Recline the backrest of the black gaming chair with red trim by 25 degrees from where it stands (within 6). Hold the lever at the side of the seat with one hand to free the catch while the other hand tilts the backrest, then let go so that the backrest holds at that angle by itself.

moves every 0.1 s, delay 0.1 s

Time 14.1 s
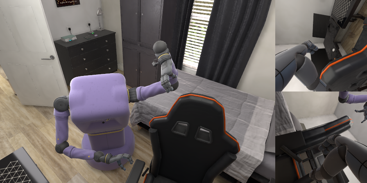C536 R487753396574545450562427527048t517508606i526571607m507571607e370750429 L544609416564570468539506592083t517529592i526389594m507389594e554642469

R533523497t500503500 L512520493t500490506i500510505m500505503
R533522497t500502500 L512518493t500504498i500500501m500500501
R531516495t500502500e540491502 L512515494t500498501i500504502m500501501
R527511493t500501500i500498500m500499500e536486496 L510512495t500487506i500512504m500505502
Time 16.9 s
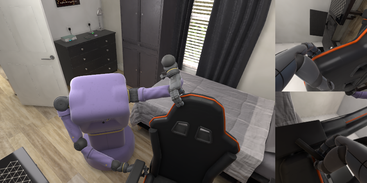C536 R512768390575544450562427528011t517526606i526553607m507553607e399742429 L555623410563571468539507592083t516502605i526401603m507401603e562653472

R503488508485500506500e497499495 Lt500489500
R503487510483500507500m500495500e498499497 Lt500490500
R503487511482499507500m500495500 Lt500492500
R503488511482499507500t499505499i500501500m500499500 Lt500504500i500501500m500501500
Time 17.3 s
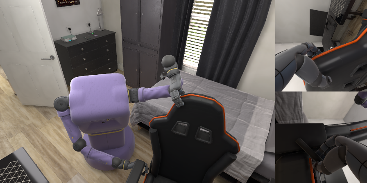C536 R513764393570538440569442544016t518521607i526553607m507553607e396743429 L555623410563571468539506592073t517490606i526401603m507401603e562653473

R503490511484500506500t500520495i500490496m500494498 Lt501490499i500512503m500507502
R503491511486500505500t502534486i500481490m500489495 Lt502475495i500523503m500513503
R502492508492500503500t504543478i500476485m500486493 Lt503462489i500530502m500516503
Rt504539479
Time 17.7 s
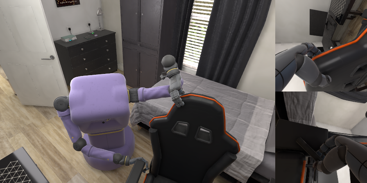C536 R514761395567531433573459554009t518525606i526549606m507549606e397744430 L555623410563571469538506592069t516489606i526405604m507405604e562653472

Ri500477485 Lt504461487i500529502m500515503
hold
L499498503
R499497503 L501499508498501501500
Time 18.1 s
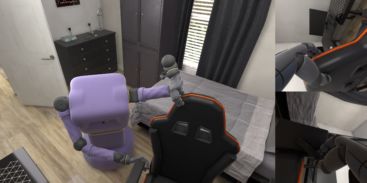C536 R514761396567530432574461555006t519527605i526549605m507549605e397744431 L555623410564571469538506592067t516489606i526406604m507406604e561653472

L504500516497501501500
L509502527495500502500
L512504535494500502500
R499496502499499501500 L515507541493501503500
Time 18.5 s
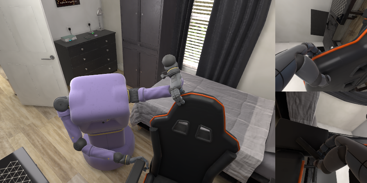C536 R514761396567530432573460555006t519527605i526549605m507549605e397744431 L557624415563570466538510592067t515488606i526405604m507405604e564656476

L517509544492501504500
L517512547492501504500
R499495501 L517514546492501503500
L517516545492501503500
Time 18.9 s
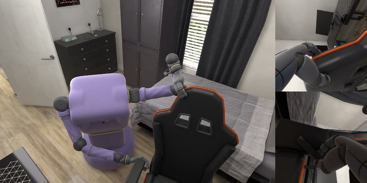C536 R514761397567530433573461556006t520527605i526549606m507549605e397744431 L564627432559569459537522590067t514488606i526405604m507405604e569665492

L517518545492501503500t507463488i500530502
L517520545492501503500t505463489i500531502m500516503e494534558
L517522543493501503500e489535553
L517524542493501504500e484535550
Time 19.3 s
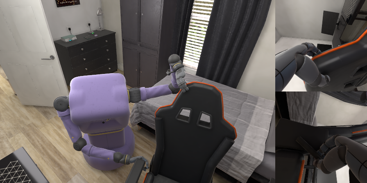C536 R514761397567530433573461556006t520528605i526549605m507549605e397744431 L571633449557566451536535587067t514488605i526405604m507405604e569678513

Rt502536481i500476485 L516525541493501503500e478534551
L515524537494501502500e476532546
R500496501 L512522531495502502500e480528532
L509518522496502501500e484522521
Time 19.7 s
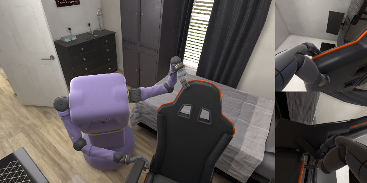C536 R514761397567530433573461556006t520527605i526549605m507549605e397744431 L577641465554563444533545583067t514488606i526405604m507405604e562691532

R500496500 L506514515497501501500e487516516
R498498498504500498500 L503510509e491510511
R497500496509500496500
R496502494514500495500 L501506502
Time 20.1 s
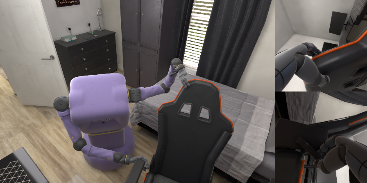C536 R514761396568531434572456554006t519528605i526549605m507549605e397744430 L580645472552561441532550580067t513488606i526405604m507405604e557696539

R495504493516500494500
R495506493517500493500e500494492
R494507494517500493500e500492491 L501506502500502499500
R494508495515501495500e501492491
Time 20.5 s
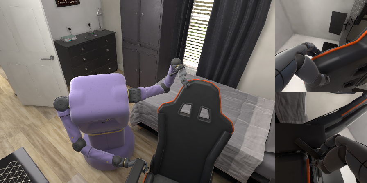C536 R513764394572538442567439543006t518528605i526549605m507549605e397743428 L580645472552562441532550581067t514488606i526405604m507405604e557696539

R495507497512501496500e501494493
R496505499507500498500e500497495
hold
R497502501
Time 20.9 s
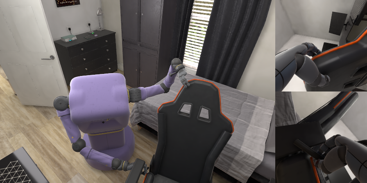C536 R512766392575542449561427530005t517529605i526549606m507549606e397740426 L580645472552561441532550580067t514488606i526405604m507405604e557696539

R497502501500500502500
hold
hold
R496501502t503527488i500481489m500490495 L500505501t504471493i500523503m500512503
R495501503t501510497i500493497m500497499 L500504502t501490499i500508502m500504501
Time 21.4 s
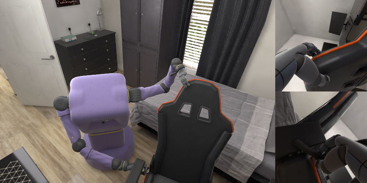C536 R512766392575543449562427530005t517529605i526549606m507549606e397740426 L580645472552561441532550580067t514488605i526405604m507405604e557696539

R495501503t500499500i500501500m500501500 L499503503t500501500i500499499m500499499
R494500503t500497500i500503500m500503500 L499502504t500503500i500497498m500497498
R494499504t500496499i500505499m500505499 L498501505t500505500i500497497m500497497
R493499505t500486499i500517500m500515500e493500497 L497498505t501523498i500487489m500487489
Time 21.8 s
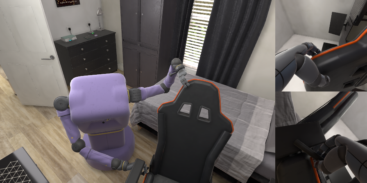C536 R511766392574543449562428530013t517523606i526552606m507552606e395741426 L580646472552562441533550580075t514490605i526399601m507399601e557696539

R491497506t500478499i500524500m500522501 L495495507t502532493i500486488m500487489
R487496506t500479499i500519501 L492491510t502535486i500488490m500487489
R479495507t500490500 L488486512t502524485i500496497m500496497
R472490509t500499500 L485482516t504513489i500500501m500500501
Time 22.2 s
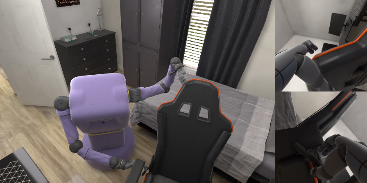C536 R507765394574543449563428530055t517503605i526573607m507573607e388744426 L577644475552561440533550580083t516522598i526385590m507385590e557695539

R465485511 L481477521t504506495i500502503
R463481512 L479475523t503502497m500501502
R469482510 L482478520t498500499m500501501e509483488
R478486507t500501500 L487484515t498500499
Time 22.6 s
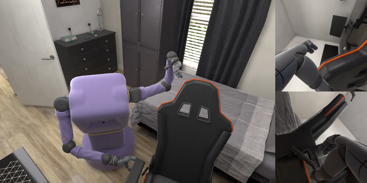C536 R494759398574544449563428530055t517504605i526575607m507575607e375750430 L571635483552561440533550580083t519531591i526387592m507387592e559690537

R488492503 L493492507
L497496503
hold
hold
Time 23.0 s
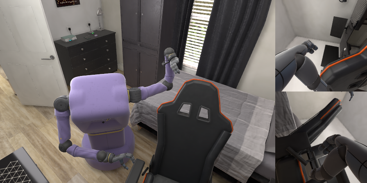C536 R488756400574544449563428530055t517505605i526575607m507575607e369751432 L567632487552561440533550580083t517531590i526387592m507387592e561686534

hold
hold
R500499501
hold
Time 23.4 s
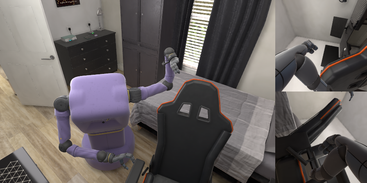C536 R488756400574544449563428530055t517505605i526575607m507575607e369751432 L567632487552561440533550580083t518531590i526387592m507387592e561686534

R500498501
hold
hold
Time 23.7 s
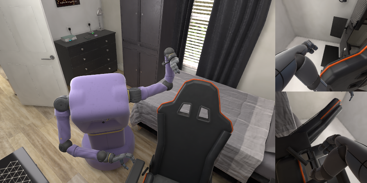C536 R488756400574544449563428530055t517505605i526575607m507575607e369751432 L567632487552561440533550580083t518531590i526387592m507387592e561686534

hold
hold
hold
hold
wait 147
done
